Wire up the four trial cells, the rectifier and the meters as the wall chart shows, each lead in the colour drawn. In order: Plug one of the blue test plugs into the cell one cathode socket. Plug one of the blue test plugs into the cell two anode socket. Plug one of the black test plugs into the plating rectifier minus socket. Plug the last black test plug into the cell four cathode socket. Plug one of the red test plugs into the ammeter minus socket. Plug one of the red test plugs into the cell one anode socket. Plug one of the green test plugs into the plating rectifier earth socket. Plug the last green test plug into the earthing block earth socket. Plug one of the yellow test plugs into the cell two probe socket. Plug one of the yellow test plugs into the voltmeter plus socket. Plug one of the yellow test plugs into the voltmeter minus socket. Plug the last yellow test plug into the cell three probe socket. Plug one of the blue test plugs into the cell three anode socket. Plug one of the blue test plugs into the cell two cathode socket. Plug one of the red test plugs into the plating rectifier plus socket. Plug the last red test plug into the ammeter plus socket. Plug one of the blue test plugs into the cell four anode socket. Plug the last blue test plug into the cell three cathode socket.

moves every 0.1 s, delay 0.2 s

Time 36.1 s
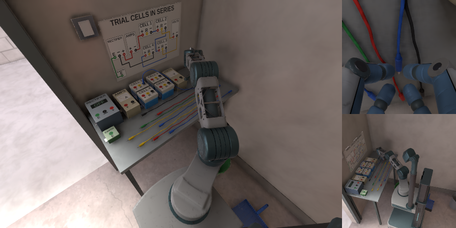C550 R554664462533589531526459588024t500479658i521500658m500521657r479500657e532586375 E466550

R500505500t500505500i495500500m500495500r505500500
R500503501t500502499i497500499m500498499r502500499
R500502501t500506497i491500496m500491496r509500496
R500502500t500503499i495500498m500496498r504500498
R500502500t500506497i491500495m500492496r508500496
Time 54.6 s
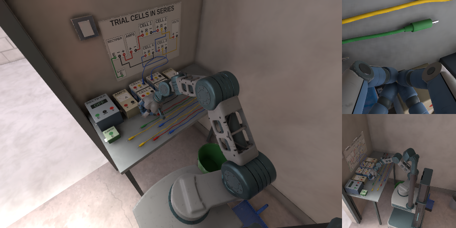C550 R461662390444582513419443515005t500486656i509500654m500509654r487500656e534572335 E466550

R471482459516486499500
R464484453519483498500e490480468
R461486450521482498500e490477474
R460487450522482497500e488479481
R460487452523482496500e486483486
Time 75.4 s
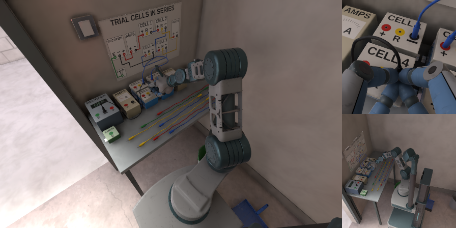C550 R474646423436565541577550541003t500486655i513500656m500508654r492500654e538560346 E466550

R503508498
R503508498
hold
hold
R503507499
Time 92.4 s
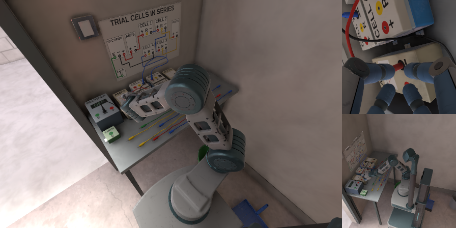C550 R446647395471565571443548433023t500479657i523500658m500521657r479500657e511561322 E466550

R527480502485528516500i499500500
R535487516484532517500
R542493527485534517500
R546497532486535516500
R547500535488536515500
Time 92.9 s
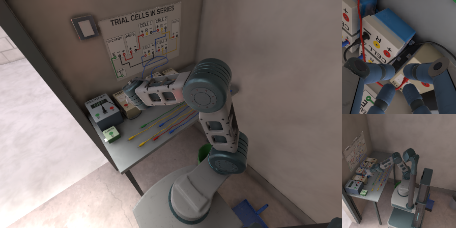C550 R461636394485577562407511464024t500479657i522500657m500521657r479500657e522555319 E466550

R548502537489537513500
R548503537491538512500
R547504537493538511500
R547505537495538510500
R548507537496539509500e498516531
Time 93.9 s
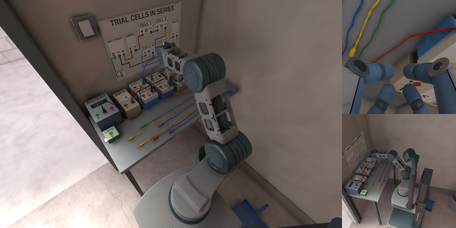C550 R512641433521591535454477586024t500479657i521500657m500521657r479500657e525564345 E466550

R538517529504532501500
R530521521504525500500
R522523515504518499500
R514521510503511499500
R508516506502507499500
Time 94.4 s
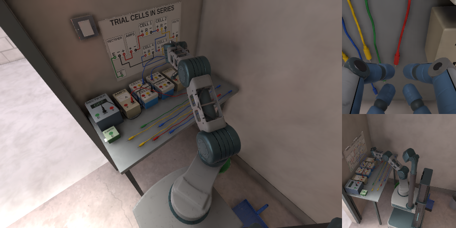C550 R532650447535591523511471595024t500479657i521500657m500521657r479500657e520577365 E466550

R504509503
hold
hold
hold
R504501502500500500500
R508503504
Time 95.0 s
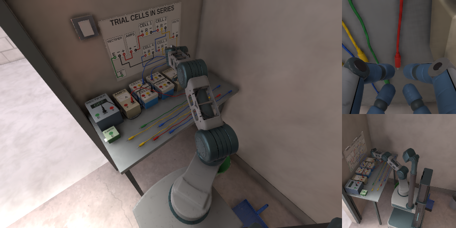C550 R535656450538590522519469593024t500479657i521500657m500521657r479500657e520583370 E466550

R512505505
R513507506
R510510504e506510504
R504513502
R501514500
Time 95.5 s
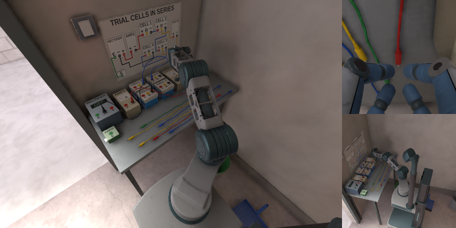C550 R539657452538590522519469593024t500479657i521500657m500521657r479500657e522584372 E466550

R500514500
R500513500
R500511500t500504500i495500500m500495500r504500500
R500507500
R500504500t500504500i495500500m500495500r504500500
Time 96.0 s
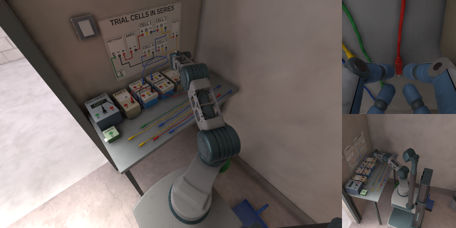C550 R541664453538590522519469593024t500479657i521500657m500521657r479500657e523588373 E466550

R500503500t500501500i499500500m500499500r501500500
R500503500t500504498i494500497m500494497r506500497
R500502500t500503500i498500500m500498500r503500500
R500502500t500504498i493500497m500493497r506500497
R500502500t500506497i489500495m500490495r509500496
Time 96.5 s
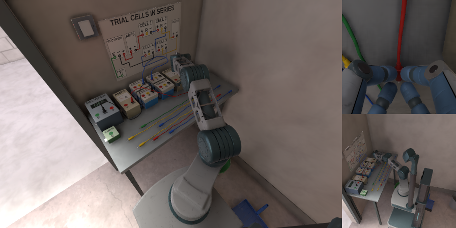C550 R541668453538590522519469593014t500483657i516500657m500516657r483500657e523590373 E466550

R500503500t500509495i485500492m500486492r513500493
R501504500t500510495i484500491m500486492r513500493
R501504500t500511495i482500490m500485492r514500492
R501504500t500511494i481500489m500485491
Rm500485491r514500492
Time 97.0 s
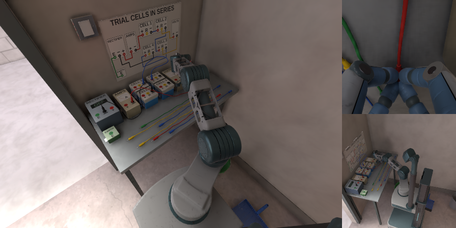C550 R541668453538590522519469593004t500486656i513500656m500510655r490500654e523590373 E466550

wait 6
R500502500
R500499500
R500496500
R500493500t500509496i484500492m500488493r511500494
R500494500t500505498i490500495m500494497r505500497
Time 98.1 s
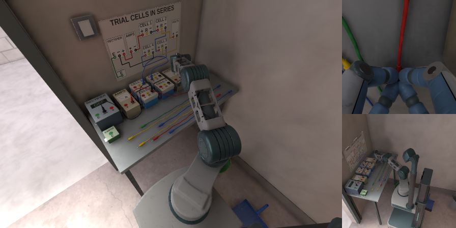C550 R541668453538590522519469593004t500486656i513500656m500509655r490500654e523590373 E466550

Rt500504498i493500496m500496498r503500498
Rt500504498
hold
R500498500t500506497i490500495m500493496r507500497
R500492500t500511494i482500490m500485491r514500492
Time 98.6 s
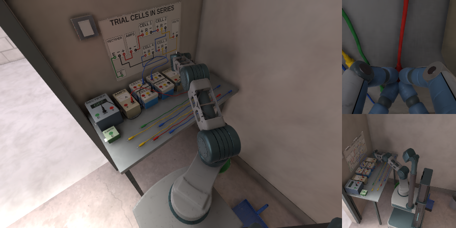C550 R541666453538590522519469593005t500486656i513500656m500510655r489500655e523589373 E466550

R500483499500501501500t500513493i478500487m500481488r518500489
R498475498501501503500
R495469495502502504500
R488463489502503508500t500514492e508481483
R481458484503505513500e514479477
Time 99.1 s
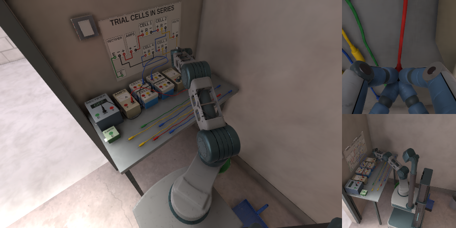C550 R540658452535591523521469593004t500486656i513500656m500509655r490500654e523585372 E466550

R475455478504507517500t500515491i476500484m500480486r519500487e519477469
R470454473504508520500t500518489i471500480m500476482r523500483e523479465
R465457470503508522500t500521486i467500475m500472478r527500479e527487461
R462462468503508523500t500524484i463500471m500468474r531500475e529495460
R459470464502509523500t500527481i460500466m500465470r534500471
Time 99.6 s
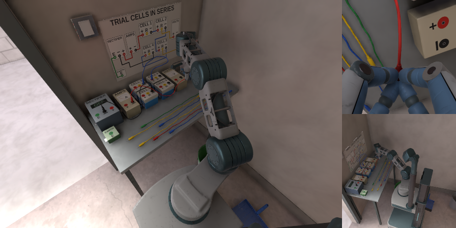C550 R527636442513596526539471587004t500486656i513500656m500508654r491500654e531574358 E466550

R456477461501509523500t500530478i457500461m500462465r537500466
R453486459500508524500
R450494459500508525500
R447499462499508526500
R444503469498507527500e504494477
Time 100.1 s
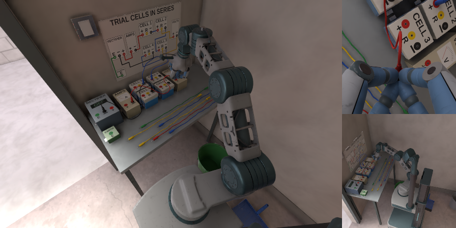C550 R504623422479593530561488578003t500486656i513500656m500508654r491500654e543570338 E466550

R442507485497507528500e499504494
R440509501496508528500e494510509
R443511518495507527500e491517527
R447513530495506525500e488525538
R454514535496505523500e487528542
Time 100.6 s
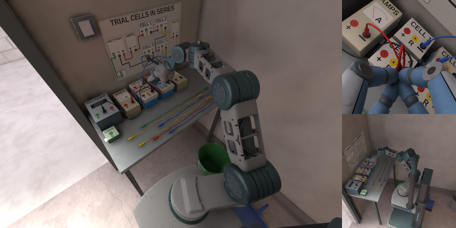C550 R473625413444576532570523568003t500486656i513500656m500508654r491500654e544567330 E466550

R460516533496504520500e486529538
R467519527497503516500e488529532
R473522521497502514500
R481523513498502510500
R488523508499501507500
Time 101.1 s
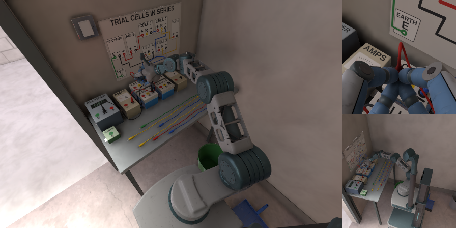C550 R451633429423556532562551559003t500486656i513500656m500508654r491500654e537581349 E466550

R492520503500501505500t500528480i459500464m500464468r535500469
R495515502500501503500t500523484i465500472m500470476r529500477
R497508501t500518489i472500480m500477483r522500484
Rt500513492i478500486m500483489r516500490
hold
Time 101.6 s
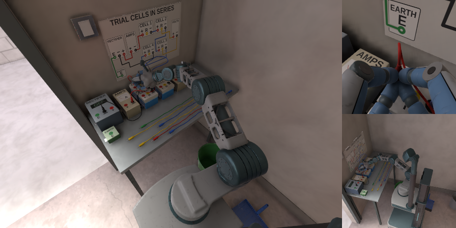C550 R446642432419549532558558557003t500486656i513500656m500508654r491500654e534590355 E466550

Rt500513493m500483489
hold
R500502500
R500503500501500500500
R500504500
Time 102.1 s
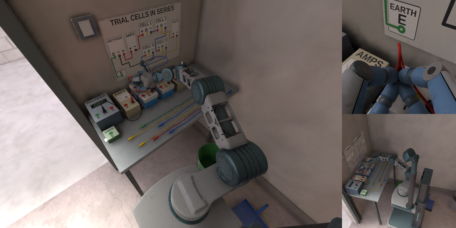C550 R446642432419549532558558557004t500486656i513500656m500509654r491500654e533590355 E466550

R500503500
R500503500
R500503500
R499503500
R499503500
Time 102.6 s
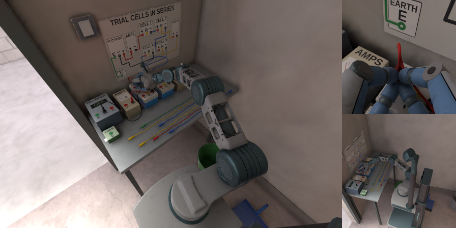C550 R446644432419549532558558558004t500486656i513500656m500509654r491500654e533591355 E466550

R499503500
R500502500
R500502500
Rt500517491i474500483m500478485r521500486
Rt500520488i469500478m500474481r525500482
Rt500523485i465500473m500470476r529500477
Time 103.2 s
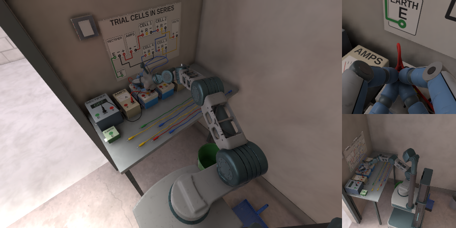C550 R446645432419548532558558558004t500486656i513500656m500509654r491500654e533591356 E466550

R500501500500500499500t500529479i458500462m500462466r537500467
R500500499498500495500t500534473i452500452m500457456r542500457
R501499499496501490500i452500451m500457455
R502499499495501487500t500533474i453500454m500459458r540500460e492489499
R502499499495501487500t500528479i458500463m500464467r535500468
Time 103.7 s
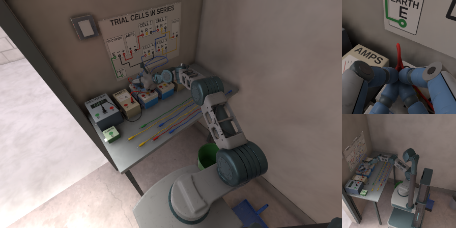C550 R446645432420551532559557557003t500486656i513500656m500508654r492500654e533590356 E466550

R502501499497501492500t500530478i456500460m500462464r537500466
R502504499t500533474i453500454m500459458r541500460
R503506500t500534473i452500451m500457455r542500457
R502507500
R502508500
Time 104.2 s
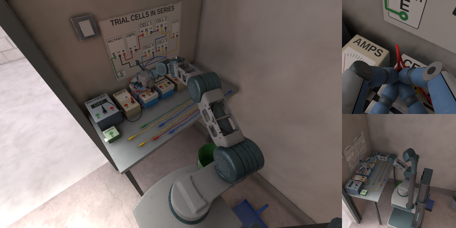C550 R446645431430565530568550554002t500486656i513500656m500508654r492500654e530587355 E466550

R502509499
R501509500
R501509499
hold
hold
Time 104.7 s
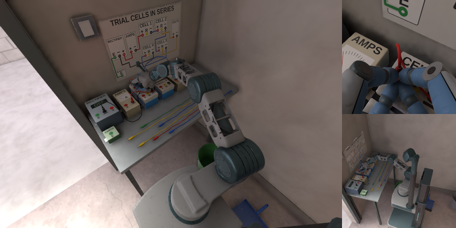C550 R447647432429564530568550554002t500486656i513500656m500507654r492500654e530587356 E466550

hold
R501507499
R501509499
R501506499
R501503499499500499500
R500501499
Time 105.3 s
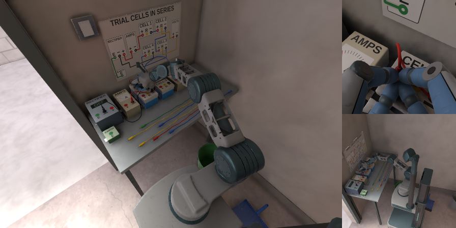C550 R447648432429564530568550554002t500486656i513500656m500507654r492500654e530588356 E466550

R500500499500500500500m500458456
Rt500526481i461500466m500467470r533500471
Rt500510494i483500489m500489492r511500493
Rt500497501i503500500m500509502r492500503
R500499499t500495502i506500501m500510503r489500504
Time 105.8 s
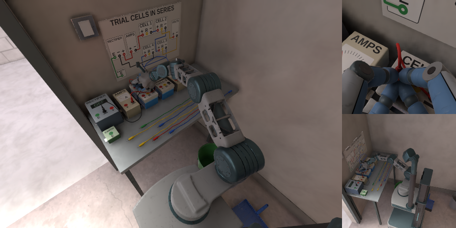C550 R447648431429564530568550553002t500486656i513500656m500507654r492500654e530587355 E466550

Rt500495502i507500502r489500504
Ri506500502m500505502r491500503
R499500500t500499500i502500500r492500503
R499499500r492500503
R499498500i499500500r492500503
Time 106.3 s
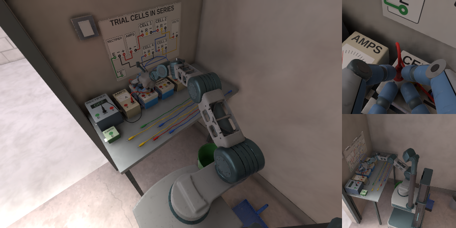C550 R447647431429564530568550554018t500481658i519500658m500517657r484500656e530587355 E466550

R501497500t500498500i502500500m500503500r490500503
R507495497501499500500r490500502
R514492495502497499500e511498493
R519486493505491495500
R520481493509485491500r499500500
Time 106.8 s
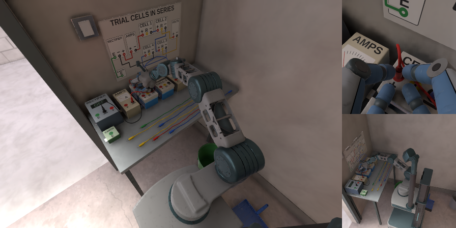C550 R447646431429564530568550554021t500480657i520500657m500520657r478500658e531586355 E466550

R520478493512480488500r501500500
R520477491515475486500r503500499
R519480486516469484500r504500499
R517484480517465484500r504500499e504496506
R515490473517463485500r504500499e503500503
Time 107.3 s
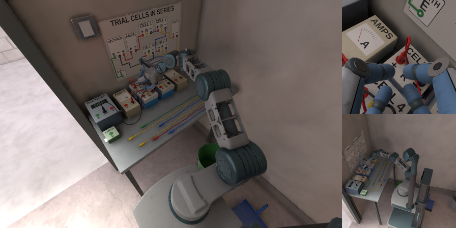C550 R458637427433571522555527579023t500479657i521500657m500521657r473500659e536582353 E466550

R513496467516462487500
R511501465515461489500
R510504464514460490500
R511508463513459492500
R510510463512459493500
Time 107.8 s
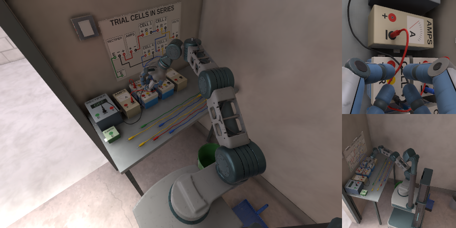C550 R467632412443582505494490599023t500479657i521500657m500521657r478500658e538580354 E466550

R510513465511458495500e498493495
R508515466509458497500e497486494
R506517468507461499500e496489496
R503519472506465500500e495500498
R497523478505470500500e491508501
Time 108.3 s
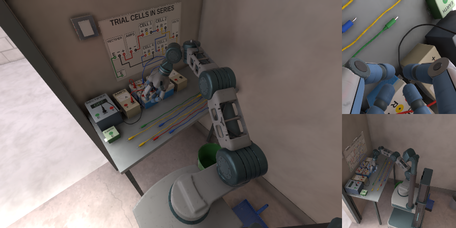C550 R473638393456589486428474564023t500479657i521500657m500521657r478500658e538578351 E466550

R493525484504476501500e490511503
R491523489502482501500e490510504
R493517493501488501500
R495510496
R498504499500498500500
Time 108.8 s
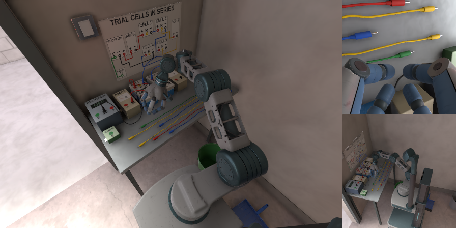C550 R472650382465590473407469519023t500479657i521500657m500521657r478500658e534581351 E466550

hold
Rr501500500
R499500500
R496502497
R492505493
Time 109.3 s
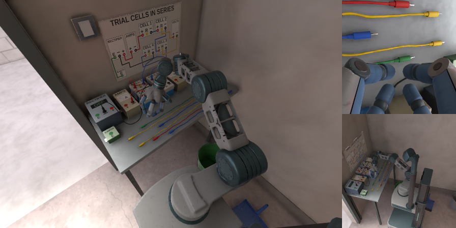C550 R471652381466590471406469513023t500479657i521500657m500521657r478500658e533583352 E466550

R488507490501501500500
R485508488
R484510488
R485512489500500499500
R489513492
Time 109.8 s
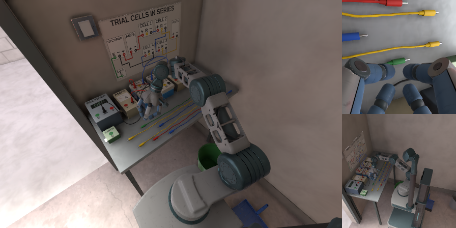C550 R466655377466590472406468514023t500479657i521500657m500521657r479500658e531584348 E466550

R494514495
R498515498
R500515500
R500513500
R500510500t500505500i495500500m500495500r506500500e500511499
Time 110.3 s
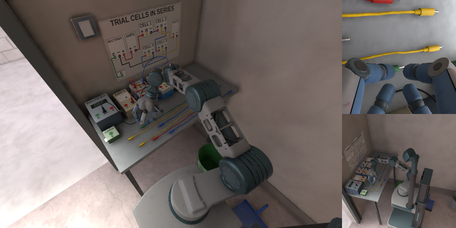C550 R462662373467590472406469514023t500479657i521500657m500521657r479500658e528588346 E466550

R500507500e500507499
R500505500t500505500i495500500m500495500r505500500e500503499
R500503500t500502499i497500499m500497499r504500498e501502498
R500503500t500506497i491500496m500491496r510500495
R500502500t500510495i485500492m500485492r516500492
